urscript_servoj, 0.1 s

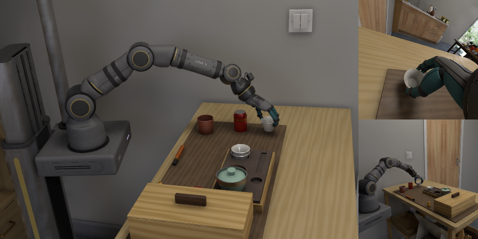R joints -14 51 -8 62 -26 32 79, 704 70 57, 23 25 -94, 72 -69 0, 49, tips 13 9 105, 18 71 106, 3 70 105. Torso joints 516. Base. Camera 576 -1406 767, -12 90 -42, 99 9 -8
servoj([-0.2430, 0.8978, -0.1318, 1.0908, -0.4545, 0.5669, 1.3868])
rq_move(101)
set_thumb([0.013, 0.009, 0.105])
set_index([0.018, 0.071, 0.106])
set_middle([0.003, 0.070, 0.105])
set_torso([0.516])
set_base([0.000, 0.000, 0.0000])

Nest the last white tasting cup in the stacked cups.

servoj([-0.2059, 0.7627, -0.1496, 1.2319, -0.4470, 0.5559, 1.3705])
rq_move(147)
set_thumb([0.013, 0.021, 0.103])
set_index([0.018, 0.063, 0.105])
set_middle([0.003, 0.064, 0.104])
set_base([0.000, 0.000, 0.0002])
